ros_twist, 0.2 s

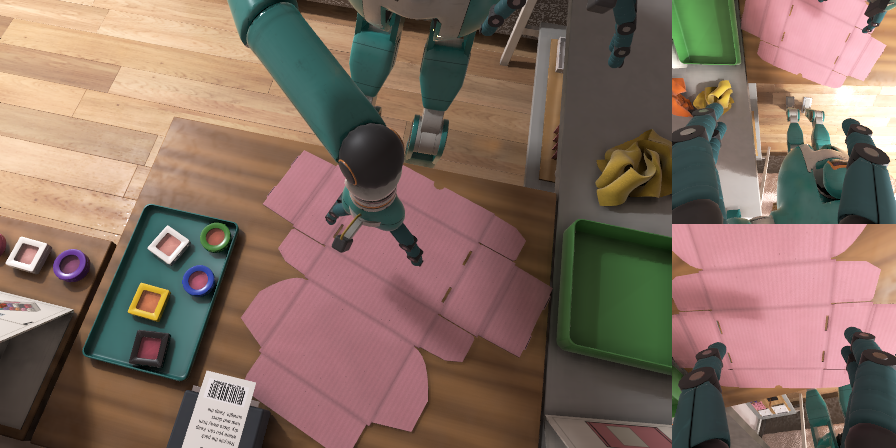R 587 38 113, -2 7 -100, -31 -95 -6, 126, tips 0 -75 146, 12 74 147, -12 74 147. L 396 191 375, 0 0 -100, 0 -100 0, 126, tips 0 75 145, 12 -74 147, -12 -74 147. Base. Camera 872 61 817, -38 -11 -92, -26 96 -1

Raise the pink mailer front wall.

right_twist: {linear: {x: 0.013, y: -0.043, z: 0.014}, angular: {x: -0.19, y: -0.05, z: 0.02}}
right_gripper: {position: 0.126}
right_thumb: {thumb_x: 0.000, thumb_y: 0.000, thumb_z: 0.000}
right_index: {index_x: 0.000, index_y: 0.000, index_z: 0.000}
right_middle: {middle_x: 0.000, middle_y: 0.000, middle_z: 0.000}
left_twist: {linear: {x: 0.000, y: 0.000, z: 0.000}, angular: {x: 0.00, y: 0.00, z: 0.00}}
left_gripper: {position: 0.126}
left_thumb: {thumb_x: 0.000, thumb_y: 0.000, thumb_z: 0.000}
left_index: {index_x: 0.000, index_y: 0.000, index_z: 0.000}
left_middle: {middle_x: 0.000, middle_y: 0.000, middle_z: 0.000}
cmd_vel: {linear: {x: 0.000, y: 0.000}, angular: {z: 0.00}}
